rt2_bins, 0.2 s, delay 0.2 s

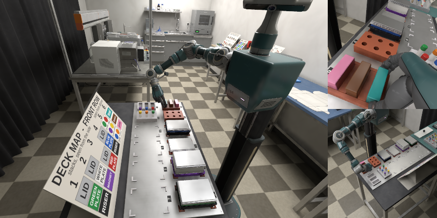R 286 -424 38, -37 9 -92, 19 98 2, 65, tips 15 6 124, 23 86 126, 6 86 125, -10 43 56, -22 42 51. Base. Camera 595 481 613, -27 -79 -55, -96 29 5

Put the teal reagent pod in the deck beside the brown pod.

0 128 128 130 128 128 128 76 128 123 128 128 131 128 128 131 128 128 128 128 128 128 128 128 128 128
